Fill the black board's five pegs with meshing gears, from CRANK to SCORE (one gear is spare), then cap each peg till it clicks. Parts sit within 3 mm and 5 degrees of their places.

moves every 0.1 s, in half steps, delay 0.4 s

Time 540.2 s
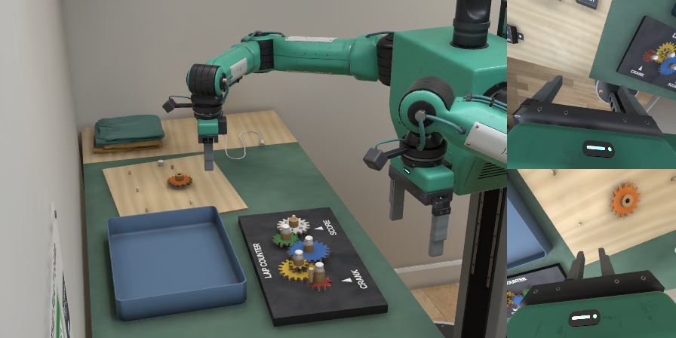C525 R468683652500600500493500600028e502636740 L562645500500600500467500594110e646619473

R438498586500506500500e515498521
R439498584500506500500e512496516
R443504580500506502500
R448508573500506502500
R458520562
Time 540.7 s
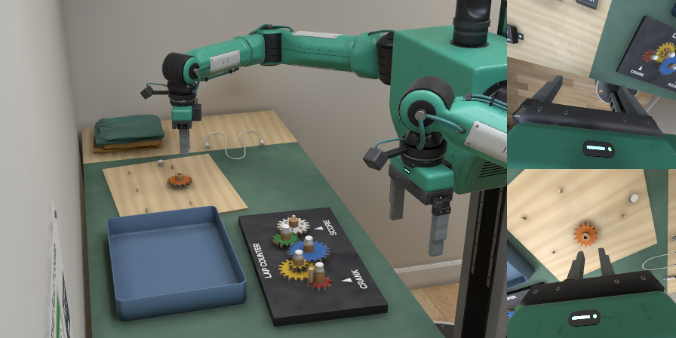C525 R451684675500600500498500600028e509634750 L562645500500600500467500594110e646619473

R466528548502502500500
R479532531502502500500
R489532519
R497524510
R500514502
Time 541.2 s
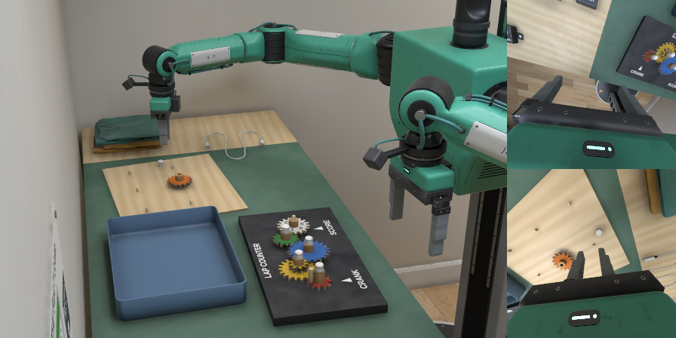C525 R436686696500600499503501600028e511634753 L562645501500600500467500594110e646619473

hold
hold
R502498500
hold
hold
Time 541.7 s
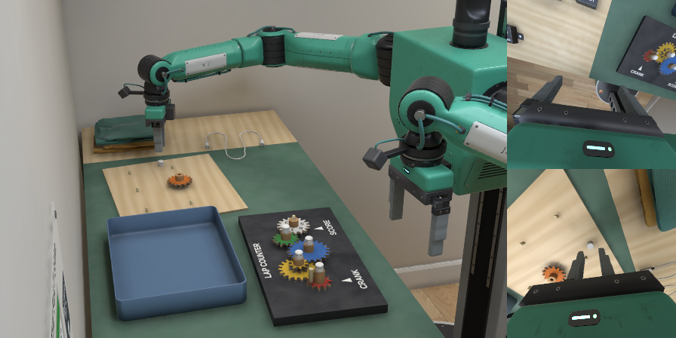C525 R433693700500600500504500600028e511637753 L562645501500600500467500594110e646619473

R502510500
R500520498
R500528498
R500532498
R500530500
R500524500
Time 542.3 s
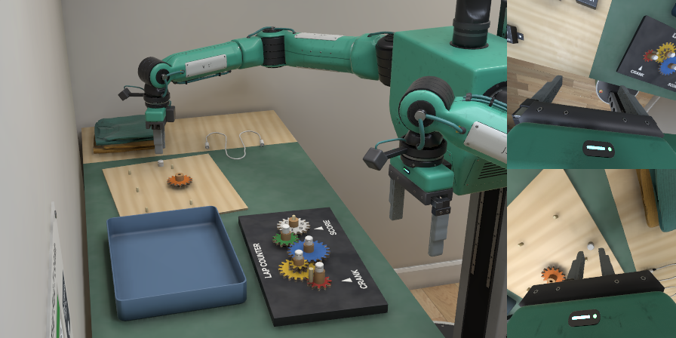C525 R433695700500600500504500600028e511637753 L562645501500600500467500594110e646619473

R502514500
R502508500
R502504500
hold
hold
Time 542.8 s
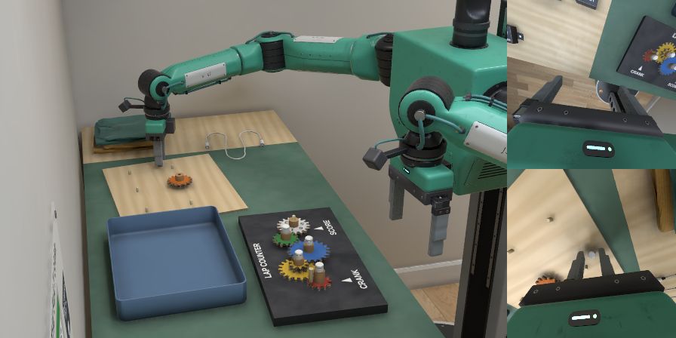C525 R432703700500600500504500600028e511640752 L562645501500600500467500594110e646619473

R502498500500500500472
hold
hold
hold
hold
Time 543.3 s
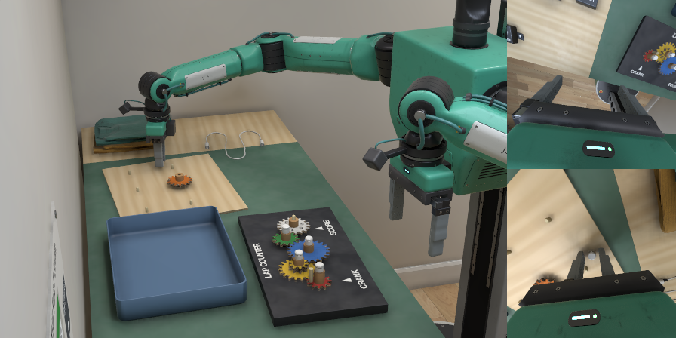C525 R432704700500600500504500600028e511640752 L562645501500600500467500594110e646619473

hold
R502488500
R502470500
R504448499
R509426493
R524426475500498500500
R548444449500496500500
